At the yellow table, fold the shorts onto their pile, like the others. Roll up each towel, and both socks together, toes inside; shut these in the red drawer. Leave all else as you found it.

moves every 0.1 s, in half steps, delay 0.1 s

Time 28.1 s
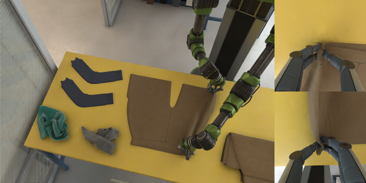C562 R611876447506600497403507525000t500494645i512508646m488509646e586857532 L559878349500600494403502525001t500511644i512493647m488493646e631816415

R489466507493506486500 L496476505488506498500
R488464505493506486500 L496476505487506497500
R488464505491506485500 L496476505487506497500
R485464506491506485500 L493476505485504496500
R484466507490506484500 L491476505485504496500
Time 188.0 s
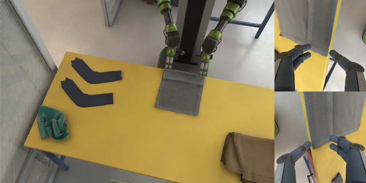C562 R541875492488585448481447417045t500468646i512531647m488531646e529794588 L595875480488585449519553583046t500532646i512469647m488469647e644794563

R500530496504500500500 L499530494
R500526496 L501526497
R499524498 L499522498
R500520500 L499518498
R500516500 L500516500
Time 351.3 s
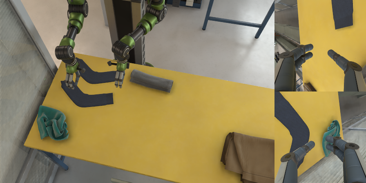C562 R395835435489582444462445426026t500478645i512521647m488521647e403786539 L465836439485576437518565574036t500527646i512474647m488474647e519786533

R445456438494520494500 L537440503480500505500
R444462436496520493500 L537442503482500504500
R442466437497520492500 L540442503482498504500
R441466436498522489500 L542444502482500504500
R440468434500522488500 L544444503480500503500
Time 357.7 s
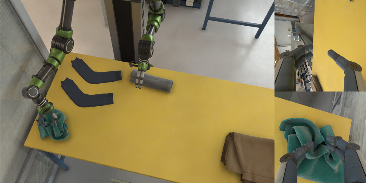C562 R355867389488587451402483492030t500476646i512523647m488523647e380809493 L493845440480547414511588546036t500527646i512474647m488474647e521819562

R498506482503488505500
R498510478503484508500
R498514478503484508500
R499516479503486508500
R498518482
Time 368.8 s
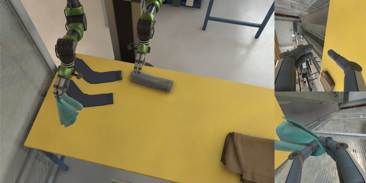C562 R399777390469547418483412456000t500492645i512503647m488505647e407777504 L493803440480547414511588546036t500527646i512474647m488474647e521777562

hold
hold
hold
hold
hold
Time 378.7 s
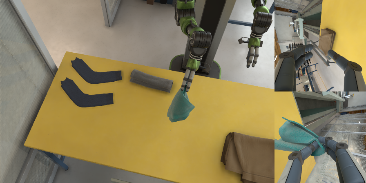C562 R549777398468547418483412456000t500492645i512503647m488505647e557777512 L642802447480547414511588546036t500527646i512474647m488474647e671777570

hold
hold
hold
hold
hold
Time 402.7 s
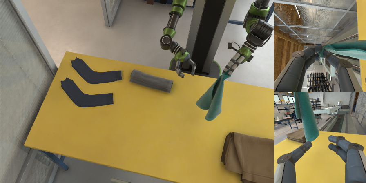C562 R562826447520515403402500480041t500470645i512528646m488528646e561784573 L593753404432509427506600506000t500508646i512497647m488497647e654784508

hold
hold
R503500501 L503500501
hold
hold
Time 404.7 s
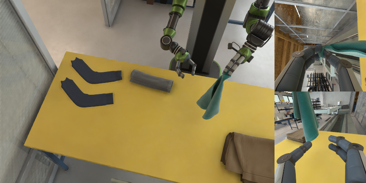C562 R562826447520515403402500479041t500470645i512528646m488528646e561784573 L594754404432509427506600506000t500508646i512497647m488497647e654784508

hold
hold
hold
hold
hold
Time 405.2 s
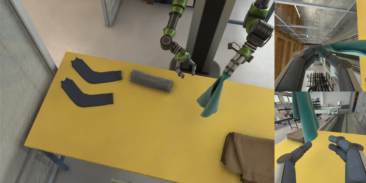C562 R562826447520515403402500479041t500470645i512528646m488528646e561784573 L594754404432509427506600506000t500508646i512497647m488497647e654784508

hold
hold
hold
hold
hold
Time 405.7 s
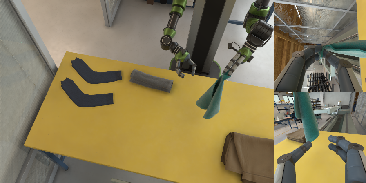C562 R562826447520515403402500479041t500470645i512528646m488528646e561784573 L594754404432509427506600506000t500508646i512497647m488497647e654784508

hold
hold
hold
hold
hold
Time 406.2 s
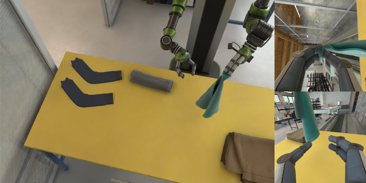C562 R562826447520515403402500479041t500470645i512528646m488528646e561784573 L594754404432509427506600506000t500508646i512497647m488497647e654784508

hold
hold
hold
hold
hold
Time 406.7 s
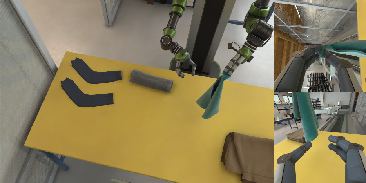C562 R562826447520515403402500479041t500470645i512528646m488528646e561784573 L594754404432509427506600506000t500508646i512497647m488497647e654784508

hold
hold
hold
hold
hold
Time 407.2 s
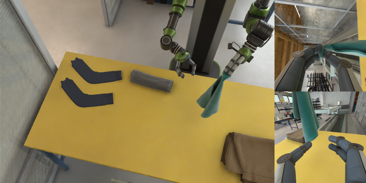C562 R562826447520515403402500479041t500470645i512528646m488528646e561784573 L594754404432509427506600506000t500508646i512497647m488497647e654784508

hold
hold
hold
hold
hold
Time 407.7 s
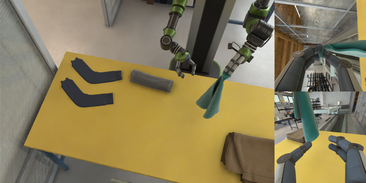C562 R562826447520515403402500479041t500470645i512528646m488528646e561784573 L594754404432509427506600506000t500508646i512497647m488497647e654784508

hold
hold
hold
hold
hold
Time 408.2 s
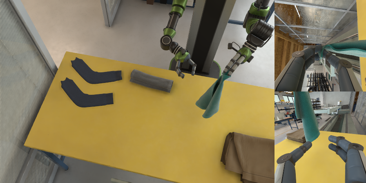C562 R562826447520515403402500479041t500470645i512528646m488528646e561784573 L594754404432509427506600506000t500508646i512497647m488497647e654784508

hold
hold
hold
hold
hold
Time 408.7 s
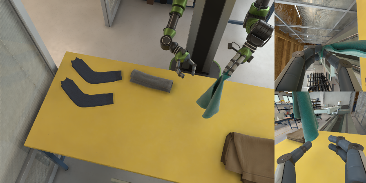C562 R562826447520515403402500479041t500470645i512528646m488528646e561784573 L594754404432509427506600506000t500508646i512497647m488497647e654784508

hold
hold
hold
hold
hold
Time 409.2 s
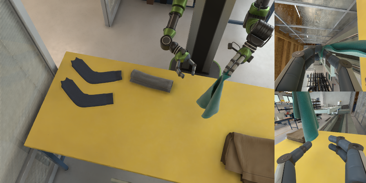C562 R562826447520515403402500479041t500470645i512528646m488528646e561784573 L594754404432509427506600506000t500508646i512497647m488497647e654784508

hold
hold
hold
hold
hold
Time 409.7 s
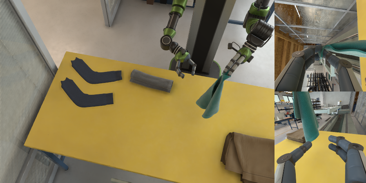C562 R562826447520515403402500479041t500470645i512528646m488528646e561784573 L594754404432509427506600506000t500508646i512497647m488497647e654784508

hold
hold
hold
hold
hold
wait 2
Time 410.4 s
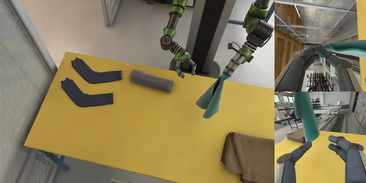C562 R562826447520515403402500479041t500470645i512528646m488528646e561784573 L594754404432509427506600506000t500508646i512497647m488497647e654784508

R508494502t500504500i500496500m500496500
R514492500497500499500m500495500
R524488497t500504500i500496500
R531484493494500499500t500504500i500496500m500496500
R540480489492498498500t500502500i500499500m500499500
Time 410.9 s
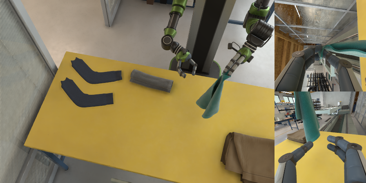C562 R564825447520514403402500480033t500474645i512525646m488524646e561784573 L594754404432509427506600506000t500508646i512497647m488497647e654784508

R545476486489498497500t500508498i500494499m500494499
R550474482489498497500t500502500i500498500m500498500
R552474481490498499500t500510497i500492498m500492498
R551474480490498499500t500501500i500499500m500499500
R548476479490498499500t500497501i500501501m500502501
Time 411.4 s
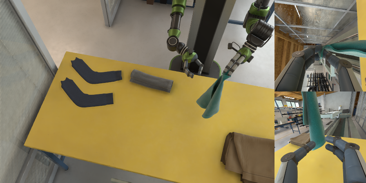C562 R573820444521508403402501479022t500481644i512520646m488519646e557784574 L594754404432509427506600506000t500508646i512497647m488497647e654784508

R544478477492498498500
R543480475
R541480474494500499500
R539482476494500499500
R536484475
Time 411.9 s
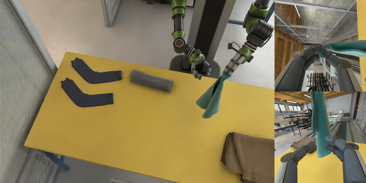C562 R583816438522502402402500478025t500478645i512520647m488520647e554785570 L594754404432509427506600506000t500508646i512497647m488497647e654784508

R534484472
R531484466
R528486461
R522486453
R517490449
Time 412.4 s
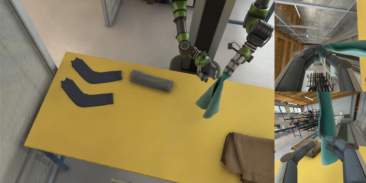C562 R590812432522500402402500478025t500478645i512520647m488521647e553786564 L594754404432509427506600506000t500508646i512497647m488497647e654784508

R514492447
R513496449
R513498457
R510498463
R506498472
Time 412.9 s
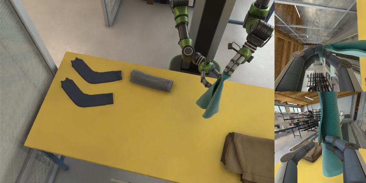C562 R593811421522500402402500478025t500478645i512520647m488521647e554787554 L594754404432509427506600506000t500508646i512497647m488497647e654784508

R504498481
R503498489
hold
hold
hold
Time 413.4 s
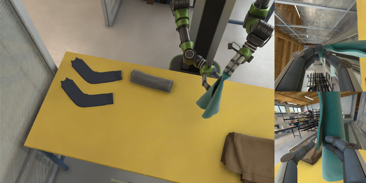C562 R594811416522500402402500478025t500478645i512520647m488521647e554787549 L594754404432509427506600506000t500508646i512497647m488497647e654784508

hold
hold
hold
hold
hold
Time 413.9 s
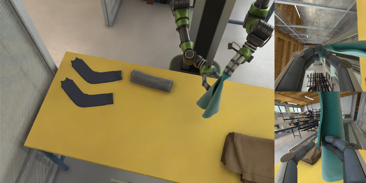C562 R594811416522500402402500478025t500478645i512520647m488521647e554787549 L594754404432509427506600506000t500508646i512497647m488497647e654784508

hold
hold
hold
hold
hold
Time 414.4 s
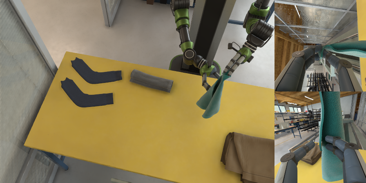C562 R594811416522500402402500478025t500478645i512520647m488521647e554787549 L594754404432509427506600506000t500508646i512497647m488497647e654784508

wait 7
Ri500499500m500499500
Rt500504500i500495500m500495500
hold
Rt500504500i500495500m500495500
Rt500504500i500495500m500495500
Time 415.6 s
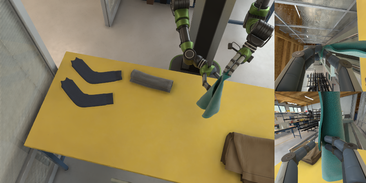C562 R594811416522500402402500478020t500480645i512517647m488517647e554787549 L594754404432509427506600506000t500508646i512497647m488497647e654784508

Rt500504500i500495500m500495500
Rt500504500i500495500m500495500
Rt500504500i500495500m500494500
Rt500504500i500495500m500494500
Rt500504501i500495500m500494500
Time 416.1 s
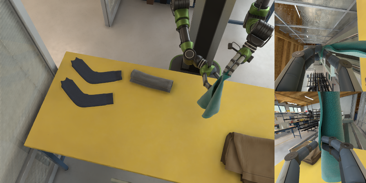C562 R594811416522500402402500478006t500487645i512510647m488509647e554787549 L594754404432509427506600506000t500508646i512497647m488497647e654784508

Rt500504501i500495500m500494500
Rt500505500i500494500m500494500
Rt500506499i500494499m500494499
Rt500507499i500494499
Rt500509496i500494497m500493497
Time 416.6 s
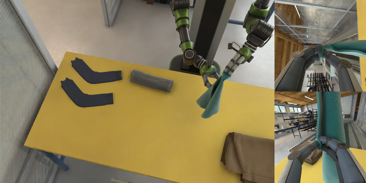C562 R594811416522500402402500478000t500489647i512505648m488504648e554787549 L594754404432509427506600506000t500508646i512497647m488497647e654784508

Rt500517492i500487494m500486494
Rt500524487i500481490m500480490
Rt500524487i500480490m500480490
Ri500481490
Rm500482490
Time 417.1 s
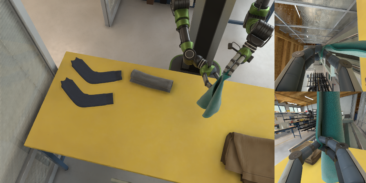C562 R594811416522500402402500478000t500492646i512504647m488502647e554787549 L594754404432509427506600506000t500508646i512497647m488497647e654784508

hold
hold
hold
hold
hold
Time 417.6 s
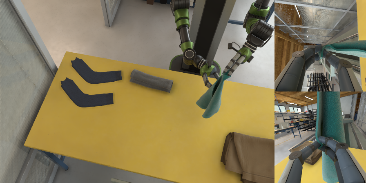C562 R594811416522500402402500478000t500492646i512504647m488502647e554787549 L594754404432509427506600506000t500508646i512497647m488497647e654784508

hold
hold
hold
hold
hold
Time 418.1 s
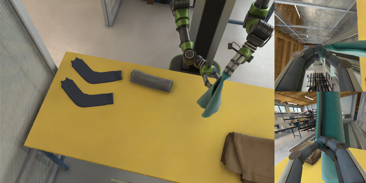C562 R594811416522500402402500478000t500492646i512504647m488502647e554787549 L594754404432509427506600506000t500508646i512497647m488497647e654784508

hold
R497498502499498503500 L501498502
R491496501500498507500 L504500500
R486494500500498512500 L507502496502500499500
R480492498500498514500 L508504495
R473490498498498520500 L509504492502498499500
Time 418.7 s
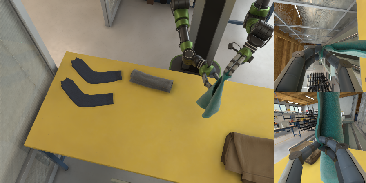C562 R593811416523501403403496477000t500492646i512504647m488502647e554787549 L594754404432509427507600507000t500508646i512497647m488497647e654784507

R467488497498496523500 L512506490503498498500
R464486495498496527500 L514508489503498498500
R460484492499496532500 L515510486503498498500
R457480492498496534500 L515514486503498498500
R454480491499496536500 L515514486505498497500
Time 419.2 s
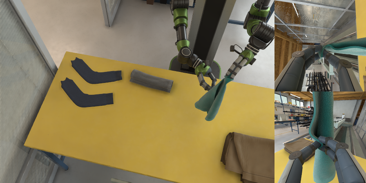C562 R586808414525504403406478474000t500492646i512504647m488502647e554787549 L597756401433512427508599509000t500508646i512497647m488497647e654784506

R454480491499496536500 L515514486505498497500
R456478490499496536500 L514514484504498495500
R458476489497494537500 L514516484502498496500
R459478491497494537500 L512516485502498496500
R459478491499494536500 L510516486503498498500
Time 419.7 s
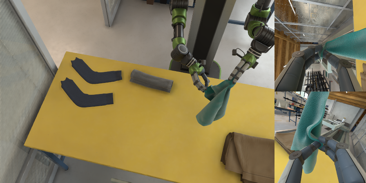C562 R577805412527509404415456472000t500493646i512504647m488501647e553786547 L600759397434515426510599512000t500508646i512497647m488497647e654783504

R459476491499496536500 L510516486505498497500
R460474490499496536500 L509518487505496497500
R462474488497496537500 L509520487
R462474488497496537500 L509520487504498495500
R464472487497494537500 L509518487502498496500
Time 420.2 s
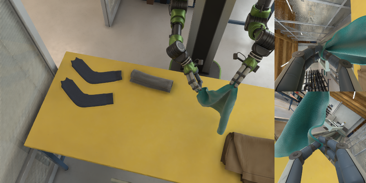C562 R568800409528515405432433470000t500493646i512503647m488501647e552786542 L602764394436519426512598515000t500508646i512497647m488497647e654783502

R464472487499494536500 L508520486504498495500
R464474487499496536500 L508522486
R464472487499496536500 L506520487505498497500
R464472487500496538500 L507522489505498497500
R465470486498494539500 L505522490505498497500
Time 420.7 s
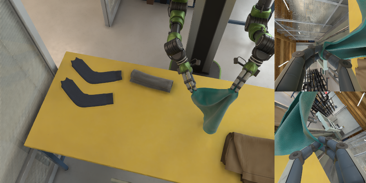C562 R561795406527520406451419469000t500493646i512503647m488501647e551785537 L603768391437523426514597518000t500508646i512497647m488497647e654782501

R466468488497494537500 L505522490503498498500
R468470487497494537500 L503524489503498498500
R468466487499496536500 L504524491502496496500
R470466486499496536500 L502526492504496495500
R473466487498496534500t500521488 L502526492
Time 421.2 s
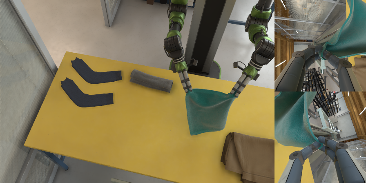C562 R554789403525526407476408469000t500493646i512503647m488501647e550784531 L604773388439526425516596521000t500508646i512497647m488497647e654782500

R475470487499496532500 L500524493503498498500
R478472488499496529500 L500524493503498498500
R480474491499496524500 L501520494
R484478493498498520500 L501518497503500498500
R487482494499498517500 L499512498
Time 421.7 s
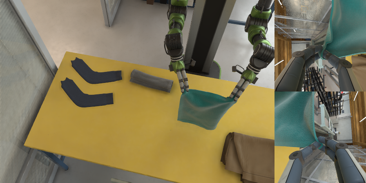C562 R548783400521530407498405469000t500493645i512502647m488501647e549782525 L604779386441529425518596523000t500508646i512497647m488497647e654782500

R491486496499498513500 L500508500
hold
L501502502
hold
hold
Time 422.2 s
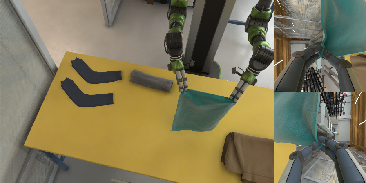C562 R546781398520531407506405470000t500493645i512502647m488501647e549782524 L604781385441530425518595524000t500508646i512497647m488497647e654782499

R501498502
hold
hold
hold
hold
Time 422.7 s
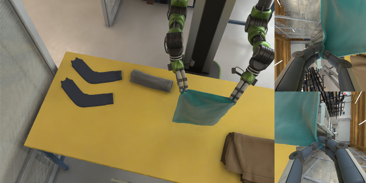C562 R546781398520531407506405470000t500493645i512502647m488501647e549782523 L604781385441530425518595524000t500508646i512497647m488497647e654782499

hold
hold
hold
hold
hold
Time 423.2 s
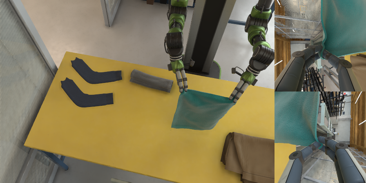C562 R547781398520531407506405470000t500493645i512502647m488501647e549782523 L604781385441530425518595524000t500508646i512497647m488497647e654782499

hold
hold
hold
hold
hold
